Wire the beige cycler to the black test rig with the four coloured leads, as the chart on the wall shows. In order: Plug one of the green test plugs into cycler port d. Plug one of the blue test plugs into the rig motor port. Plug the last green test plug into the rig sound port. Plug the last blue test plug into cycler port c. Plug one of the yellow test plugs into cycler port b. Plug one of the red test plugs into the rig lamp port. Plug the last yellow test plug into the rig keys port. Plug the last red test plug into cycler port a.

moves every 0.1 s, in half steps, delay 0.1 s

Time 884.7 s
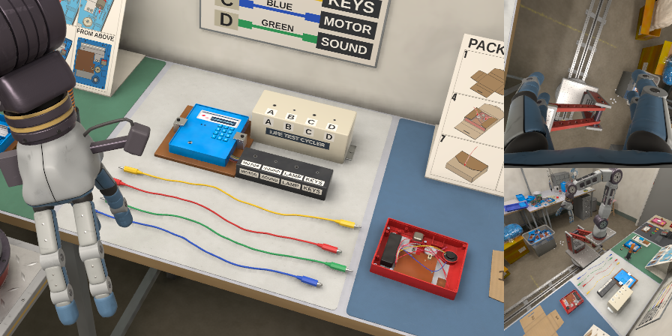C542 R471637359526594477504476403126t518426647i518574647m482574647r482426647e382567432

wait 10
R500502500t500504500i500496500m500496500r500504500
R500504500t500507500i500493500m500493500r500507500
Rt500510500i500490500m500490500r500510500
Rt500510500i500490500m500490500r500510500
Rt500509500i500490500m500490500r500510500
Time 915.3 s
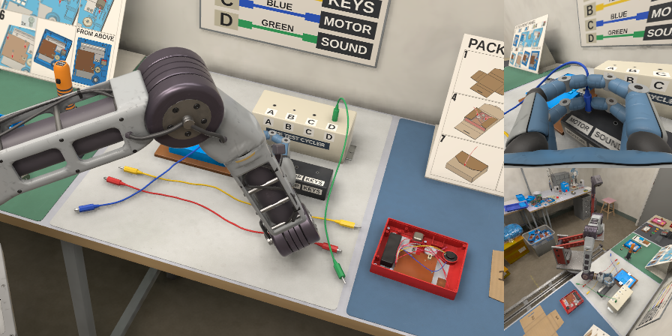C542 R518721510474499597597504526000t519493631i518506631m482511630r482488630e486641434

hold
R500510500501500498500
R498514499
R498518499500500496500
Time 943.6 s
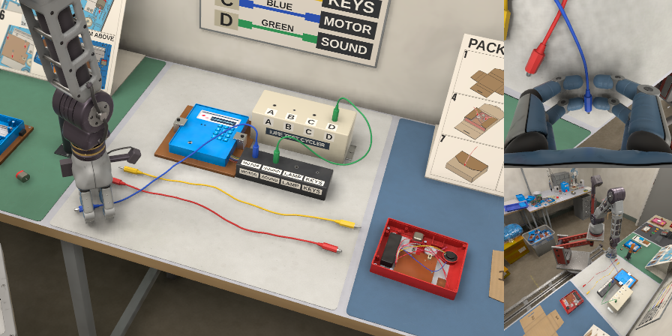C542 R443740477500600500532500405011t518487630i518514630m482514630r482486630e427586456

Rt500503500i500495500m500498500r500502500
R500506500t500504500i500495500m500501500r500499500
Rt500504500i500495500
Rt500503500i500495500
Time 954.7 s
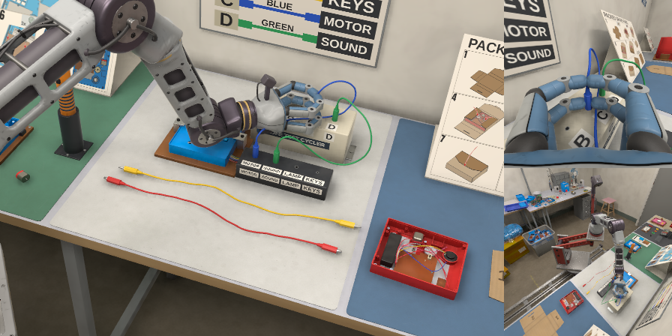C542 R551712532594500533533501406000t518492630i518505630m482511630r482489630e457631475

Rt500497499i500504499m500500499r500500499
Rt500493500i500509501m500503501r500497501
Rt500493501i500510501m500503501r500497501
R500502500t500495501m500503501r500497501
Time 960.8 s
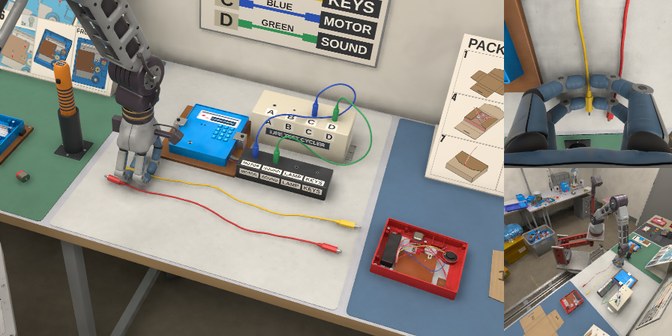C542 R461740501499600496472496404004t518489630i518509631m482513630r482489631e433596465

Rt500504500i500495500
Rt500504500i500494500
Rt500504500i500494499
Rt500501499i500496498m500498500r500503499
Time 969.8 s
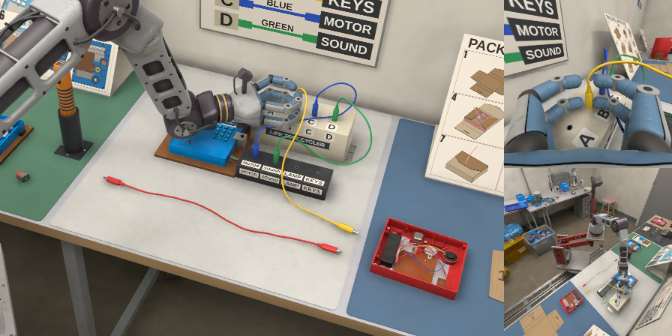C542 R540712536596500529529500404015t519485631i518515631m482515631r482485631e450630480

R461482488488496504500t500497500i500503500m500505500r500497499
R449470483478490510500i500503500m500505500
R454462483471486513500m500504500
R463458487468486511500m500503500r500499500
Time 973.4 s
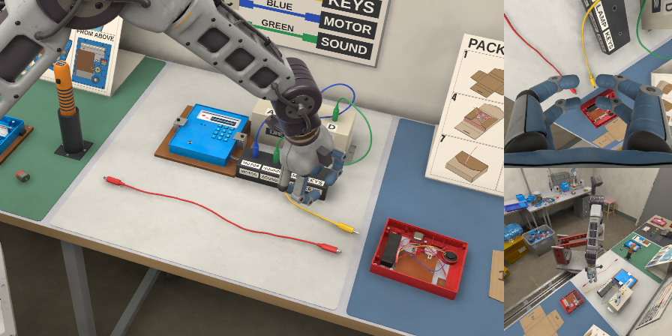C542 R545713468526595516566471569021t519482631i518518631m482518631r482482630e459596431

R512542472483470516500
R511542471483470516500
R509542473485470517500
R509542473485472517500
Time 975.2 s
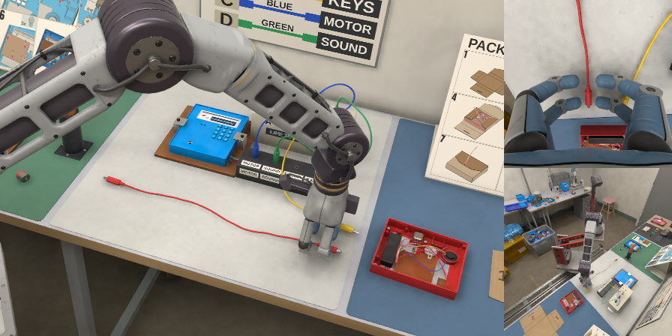C542 R549738456500600500536500593021t519482631i518518631m482518631r482482630e477619433

R500514500
R500506500
Rt500501500i500498500m500498500r500501500
Rt500504500i500495500m500495500r500505500
hold
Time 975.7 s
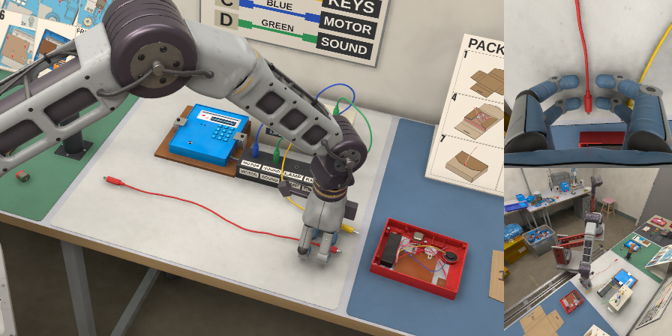C542 R549740456500600500536500593020t519482630i518517630m482518630r482482630e477620433

Rt500504500i500495500m500495500
Rt500503500i500495500m500495500r500504500
Rt500503500i500495500r500504500
Rt500503500i500495500m500501500r500500501
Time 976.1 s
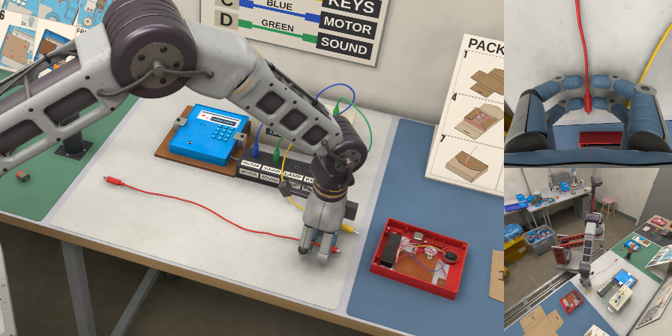C542 R549740456500600500536500593009t519487630i518511630m482512630r482487630e477620433

Rt500503500i500495500
Rt500504500i500495500r500499500
Ri500496500
Rt500504500i500495500
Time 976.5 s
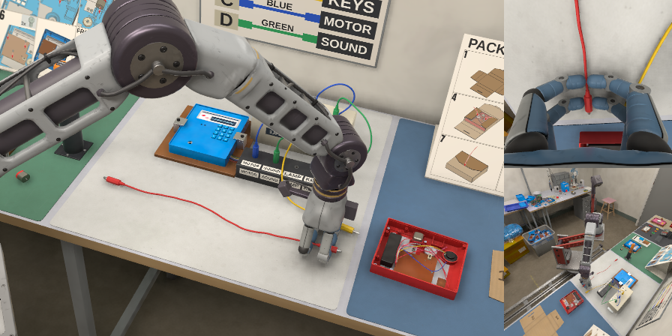C542 R549740456500600500536500593000t519490630i518507630m482513630r482487630e477620433

Rt500504500
Ri500495500
Rt500501499i500497498m500498499r500502499
Rt500503498i500494497m500495498r500506498
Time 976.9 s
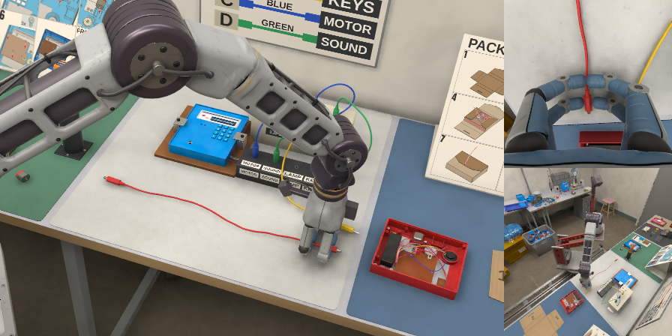C542 R549740456500600500536500593000t519491631i518506631m482514630r482486630e477620433

Rt500505496i500491494m500492496r500509496
hold
Rm500493497
hold
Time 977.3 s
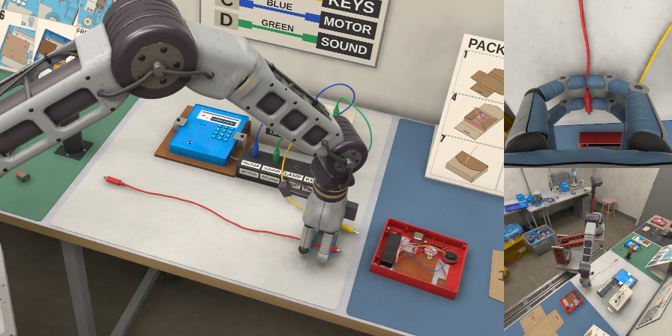C542 R549740456500600500536500593000t519492630i518505630m482512629r482488630e477620433

hold
R497494505502502501500
R496482510505504503500
R497470512512514507500
R499464513519522511500
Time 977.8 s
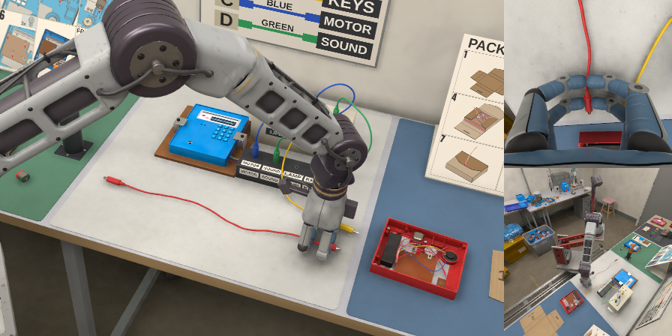C542 R548739457499600502537499593000t519492630i518505630m482512629r482488630e477619433

R498462515524526515500
R498460518526526516500
R498462518525524517500
R497464520526524518500
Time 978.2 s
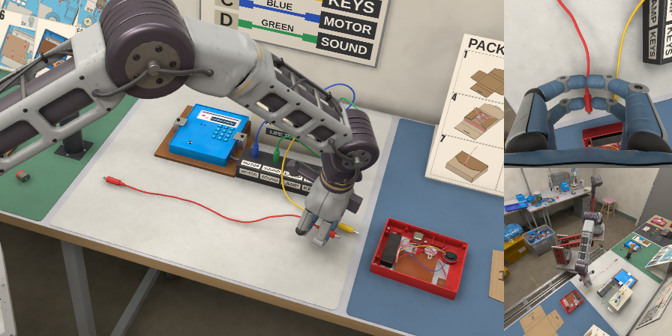C542 R547730461491598520555488583000t519492630i518505630m482511629r482488630e477617427

R496466521528522519500
R497468524528520519500
R495472527528520519500
R494474529530520520500
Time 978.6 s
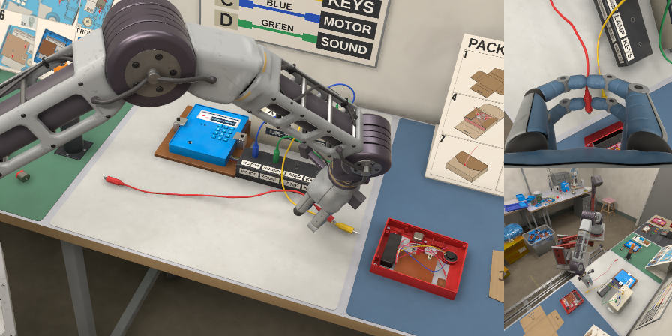C542 R546723467483590540569482570000t519492630i518505630m482511629r482488630e478617423

R495478532530518520500
R496482530530516520500
R495484532531514522500
R494484534531514522500
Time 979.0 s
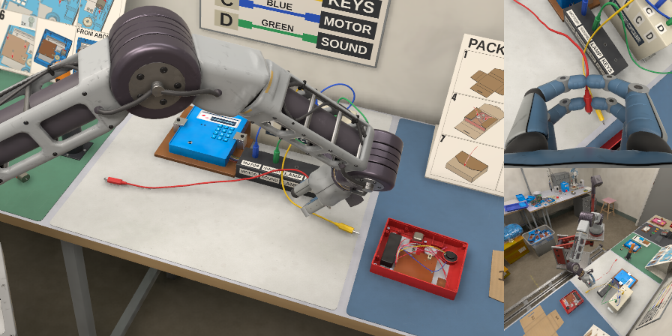C542 R545718473477578558579480558000t519492630i518505630m482511629r482488630e480620421

R493488535530512523500
R493488535530512523500
R494490536531512522500
R493492535531512522500
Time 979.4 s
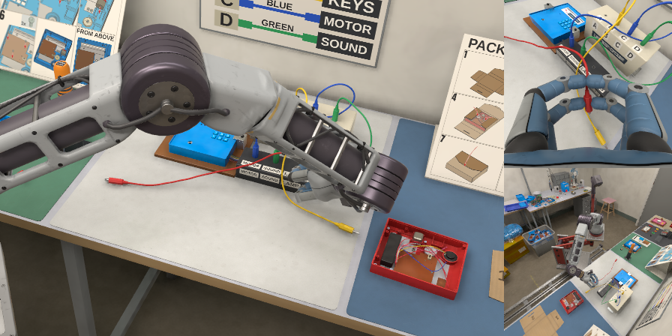C542 R543714482472557577588482545000t519492630i518505630m482511629r482488630e484626420

R491494537533510523500
R491496537532510524500
R492498540530510523500
R492502540531510522500
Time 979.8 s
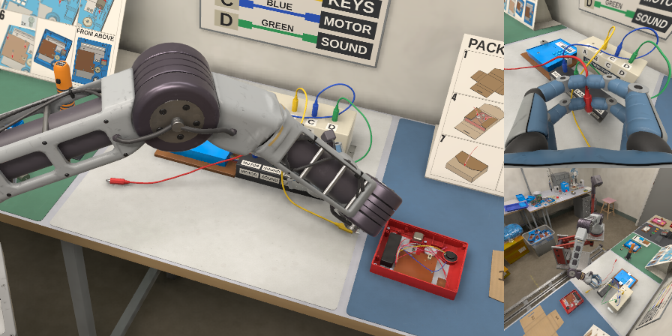C542 R542713489471536588593487536000t519492630i518505630m482511629r482488630e486632421

R490508539533508523500
R490514536530508523500
R491522534525508520500
R491524530521506515500
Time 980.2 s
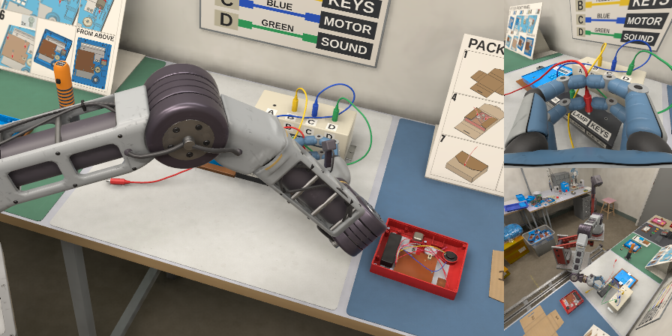C542 R540713497473512595596496528000t519492630i518505630m482511629r482488630e489642424

R493522524514502508500
R496516518
R498508511
hold
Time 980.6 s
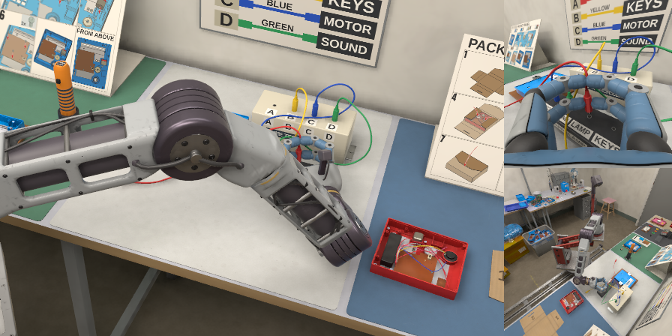C542 R539717503474500597597500526000t519492630i518505630m482511629r482488630e490650427

hold
hold
hold
R503504499498500508500
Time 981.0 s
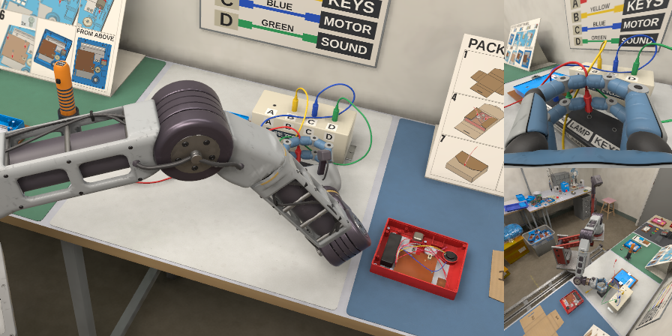C542 R538718503474500597597500526000t519492630i518505630m482511629r482488630e490650427

R504508500495500511500
R502510501496500510500
R501508503498500503500
R501508503
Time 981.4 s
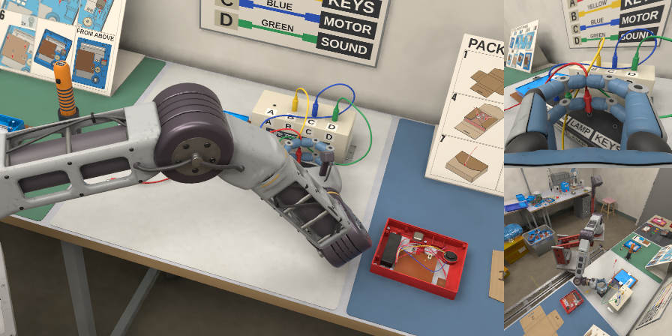C542 R539719503474500597596506526000t519492630i518505630m482511629r482488630e490651427

R501508503
R500510500
R499512497
R499514497501500498500
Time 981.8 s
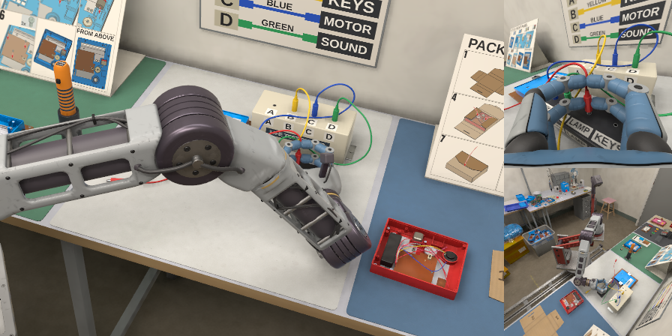C542 R539720504474501597596506526000t519492630i518505630m482511629r482488630e490653428

R498516499501500494500
R498520499502500492500
R498522499501500494500
R498516499500500496500
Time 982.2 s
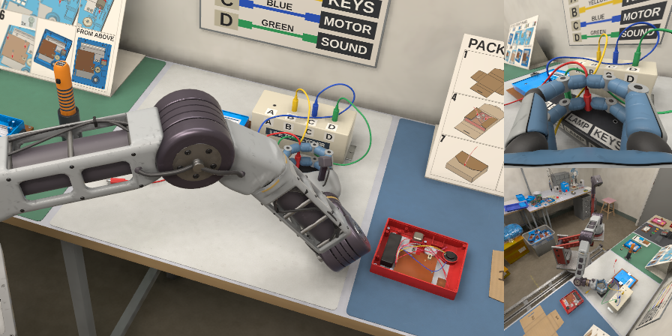C542 R539722503474501597597502526000t519492630i518505630m482511629r482488630e491654428

hold
R500512500
hold
hold
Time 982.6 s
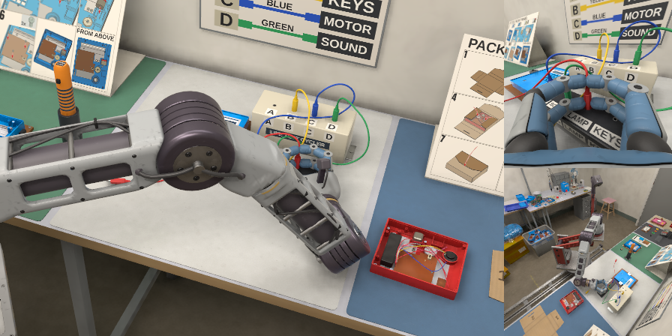C542 R539723503474501597597500526000t519492630i518505630m482511629r482488630e491655428

hold
hold
R500508500
R500504500
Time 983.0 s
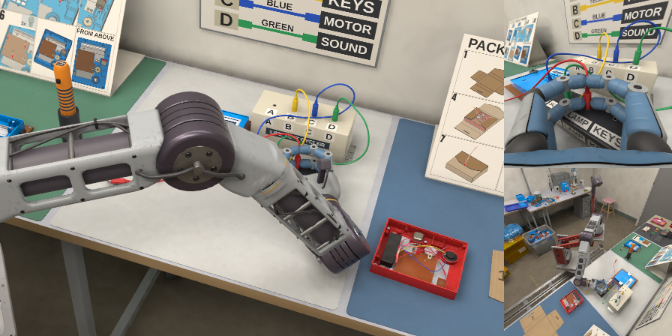C542 R539723503474501597597500526000t519492630i518504630m482511629r482488630e491655428

R500502500t500502499i500496497m500496498r500505498
R500504500501500498500t500497500i500504500m500501500r500500499
Rt500494501i500510501m500504501r500497501
Rt499493501i500511501m500504501r500497501
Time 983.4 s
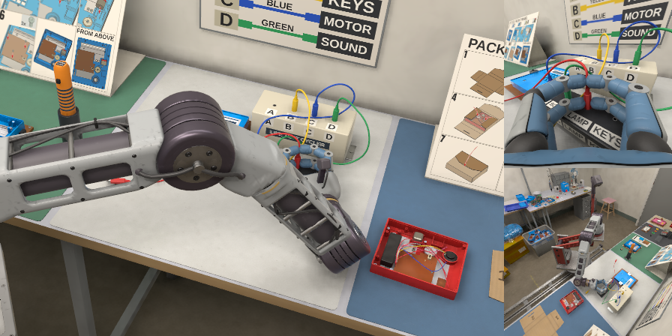C542 R539723503474501597597500526000t519490630i518506630m482512630r482487630e491654427

Rm500504501r500497501
Rt500498500i500503500m500502500
hold
R499500497r500498501
R502500489
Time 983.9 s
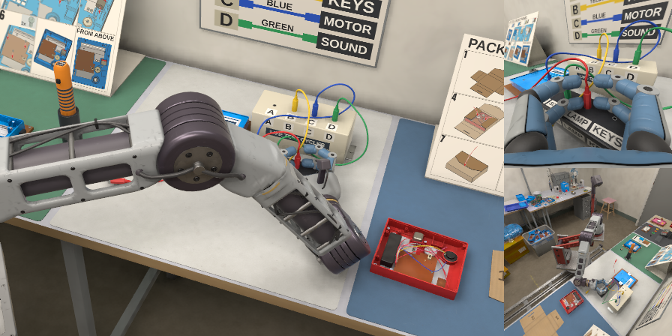C542 R539723503474501597597500526015t518485630i518515631m482515630r482486630e491655427

R505496477498500499500t500499500i500501500m500501500r500496501
R511486462493500496500t500497500i500503500m500503500r500494500
R513474452486496489500
R513470456478492482500r500499499
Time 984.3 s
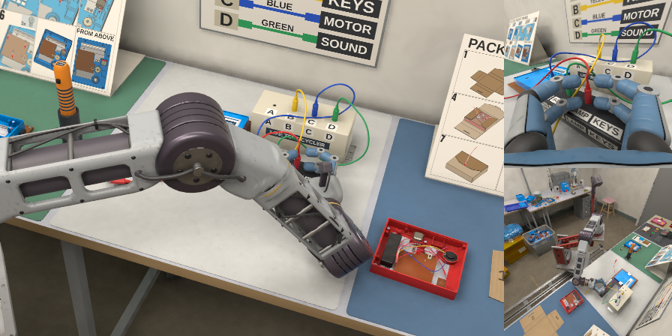C542 R540722499474503597597499526017t519484630i518516631m482516630r482482631e491653425

R511470467476488478500
R508470475475488475500r500502500
R506466478473486474500
R505464484473486474500
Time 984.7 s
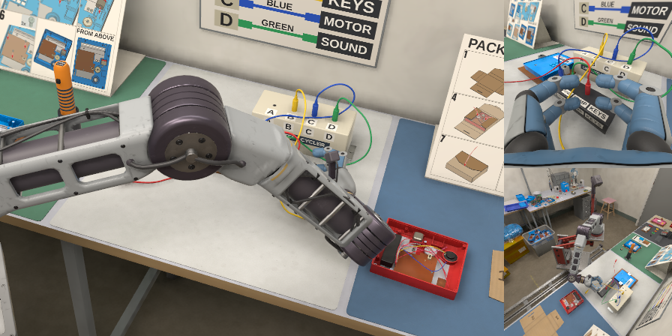C542 R542716490469525592593489534021t519482630i518518631m482518630r482481631e488639420

R505464489475486473500
R504464490476486474500
R505464491476486474500
R510472487473486474500
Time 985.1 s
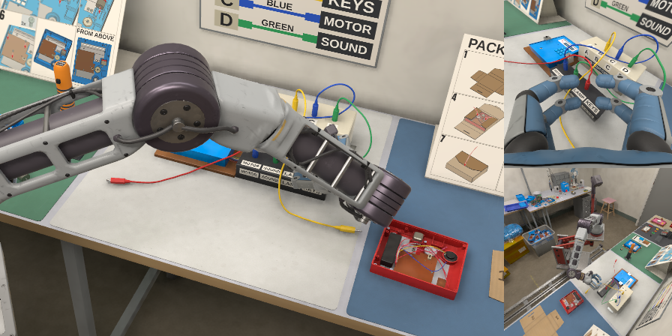C542 R543710487468545583587480545021t519482630i518518631m482518630r482482631e485630421

R514480481473486474500
R521492478473488474500
R522502476473488474500
R521512478473488474500
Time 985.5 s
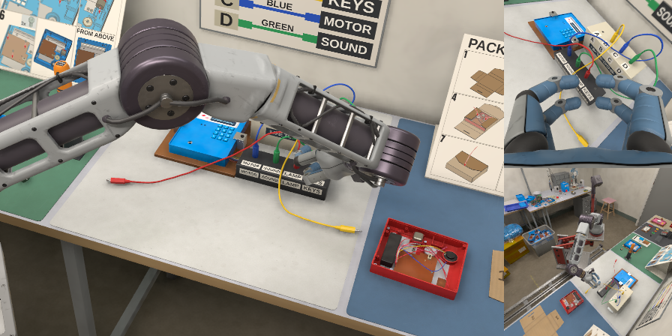C542 R546706483471565570578474557021t519482630i518518631m482518630r482482631e482623422

R522516479472486476500
R520522479471486478500
R518528483473486479500
R514528485473484479500
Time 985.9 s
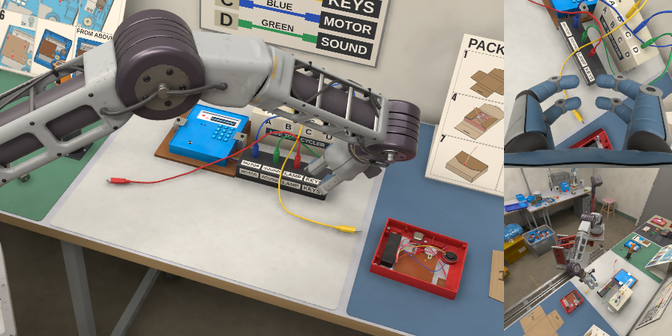C542 R551710478477582553567474569021t519482630i518518631m482518630r482482631e480622425

R513532487472482481500
R512534488472482481500
R512536488472480481500
R509534489472480481500
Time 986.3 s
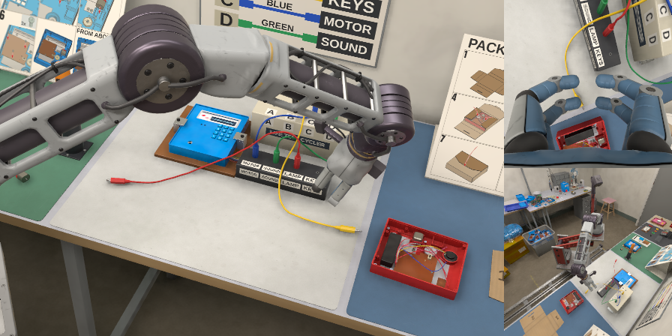C542 R554717474484593534554480581021t519482630i518518631m482518630r482482631e480623429

R508536491472480481500
R509538489473478483500
R508538491474478484500
R508534491480482487500
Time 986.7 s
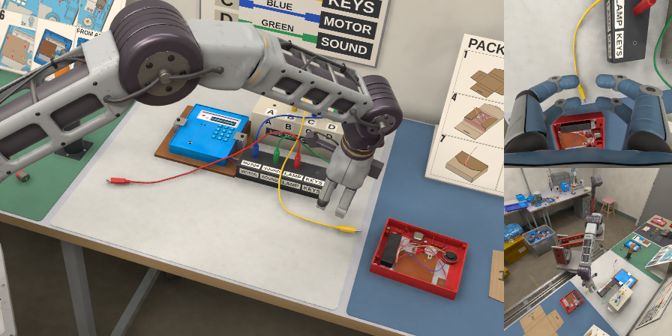C542 R556724471493599513539490592021t519482630i518518631m482518630r482482631e479624435

R504528493485486491500
R506520494490490494500
R502510497
hold
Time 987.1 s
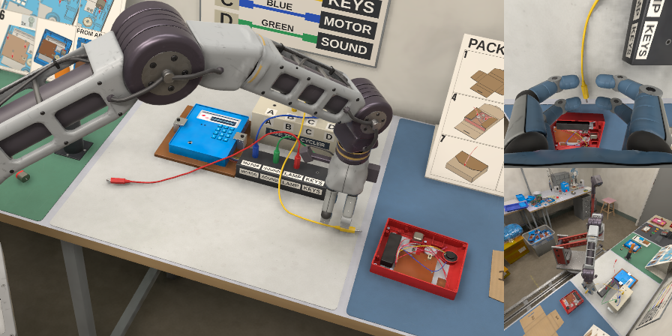C542 R558730470499600501528499596021t519482630i518518631m482518630r482482631e479626438

R500502500498500499500
R500500500
hold
hold
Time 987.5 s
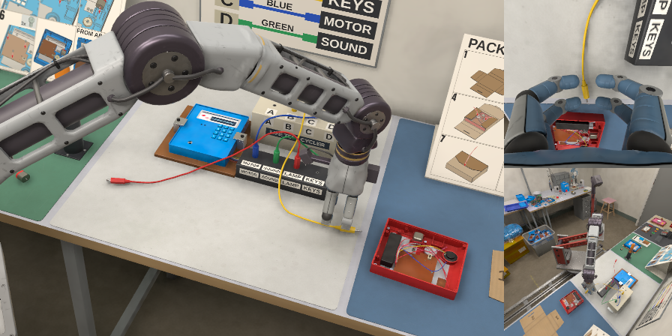C542 R558731469500600500528500596021t519482630i518518631m482518630r482482631e479627439

hold
R500520493500488500500
R498540487500478500500
R499546490500482500500
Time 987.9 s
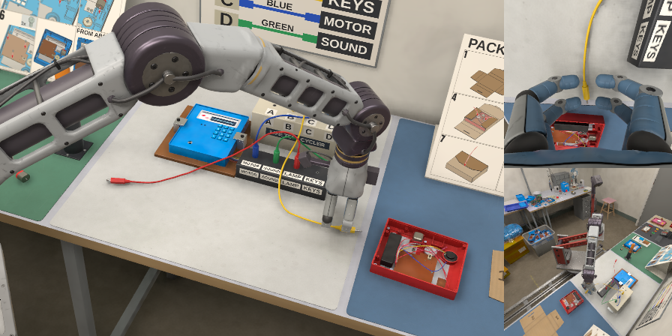C542 R558734468500600500522500597021t519482630i518518631m482518630r482482631e479627439

R500534496
R501522498
R500514500
R500508500
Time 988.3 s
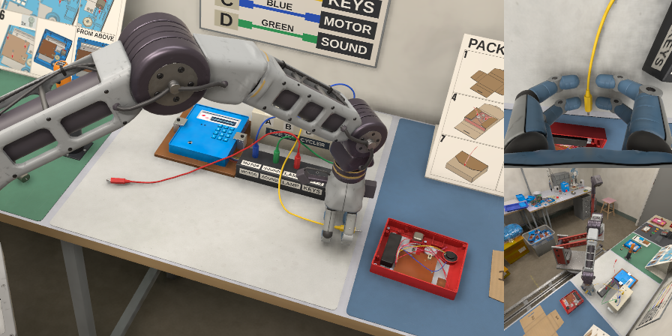C542 R558740467500600500517500599021t519482630i518518631m482518630r482482631e481631438

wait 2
Rt500503500i500497500m500497500r500503500
Rt500505500i500495500m500495500r500505500
hold
Rt500503500i500495500m500496500r500504500
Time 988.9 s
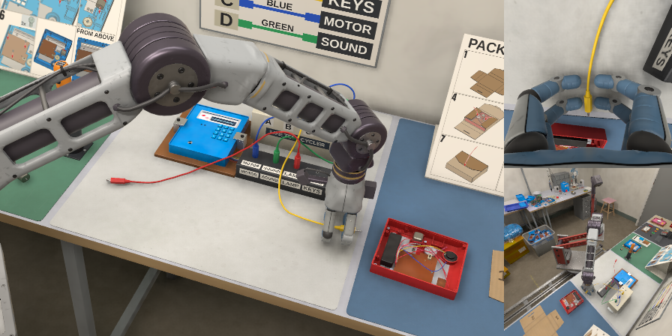C542 R558740467500600500517500599013t519486630i518515630m482515630r482485630e481631438

Rt500503501i500496501m500496501r500504501
Ri500496501m500496501r500504501
Rt500503500i500495500m500500501r500499500
Rt500504500i500495500m500501500r500499500
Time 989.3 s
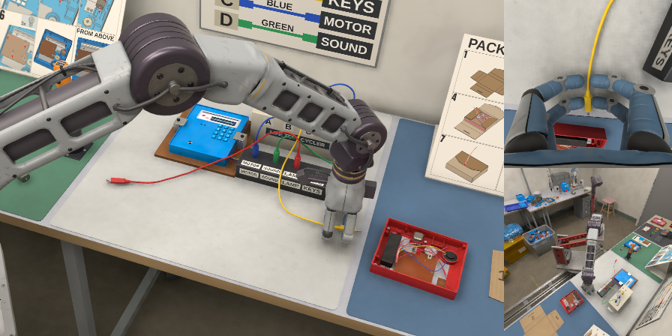C542 R558740467501600500517500599006t519488631i518511631m482513631r482487631e481631438

Rt500504500i500495500
Rt500504500i500495500
Rt500504500i500495500
Rt500504500i500494500
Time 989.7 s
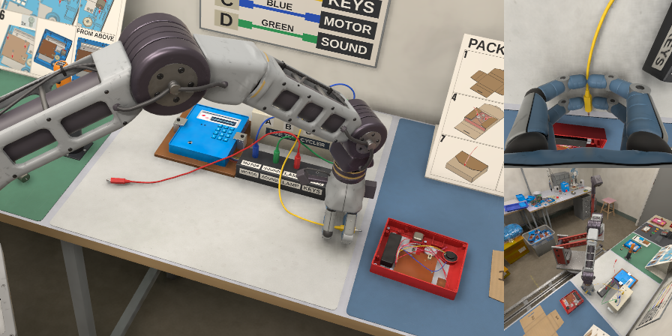C542 R558740468500600500517500599000t519492631i518507631m482513631r482486631e481631438

Rt500502500i500497500
Rt500502498i500496497m500496498r500504498
Rt500504497i500492495m500493497r500507497
Rt500506496i500490494m500491496r500509496
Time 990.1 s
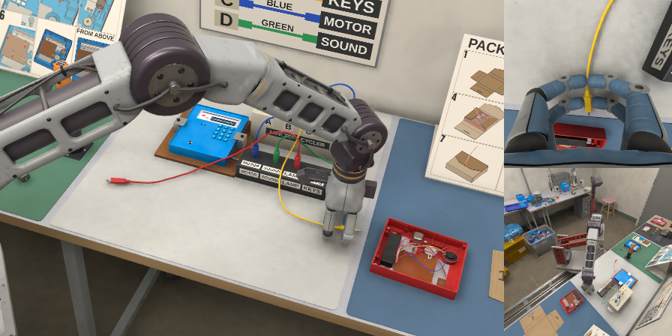C542 R558740468500600500517500599000t519492631i518507631m482512630r482488630e481631438

Rm500492496r500508496
Rt500505497
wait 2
R498494503503502502500
R497482505507508504500
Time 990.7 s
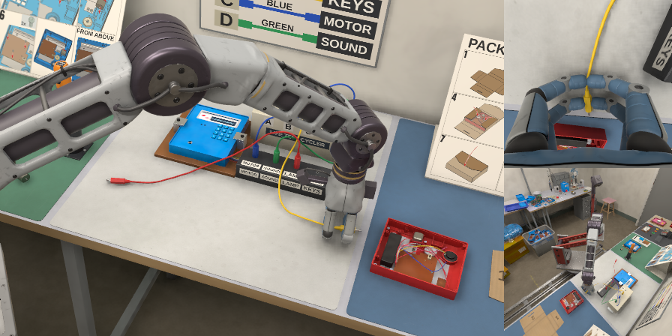C542 R558740468500600500517500599000t519493630i518506630m482511630r482488630e481631438

R499472506515516507500
R498470508522524511500
R500470507524526515500
R500470507524526515500
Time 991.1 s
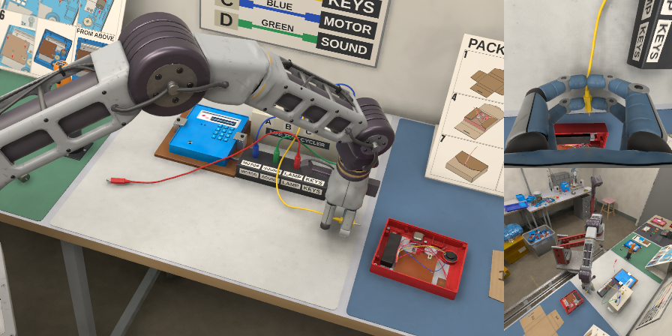C542 R557734470494599514532488594000t519493630i518506631m482511630r482488630e481629434

R499470506526526516500
R498470508527526517500
R499472509527524517500
R496474510526522518500
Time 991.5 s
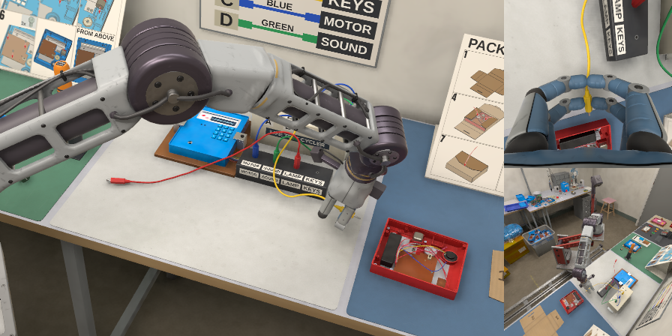C542 R557728472488594532549478584000t519493630i518506631m482511630r482488630e482628430

R496474510526522518500
R495474511528522519500
R495476511528520519500
R496478514528520519500
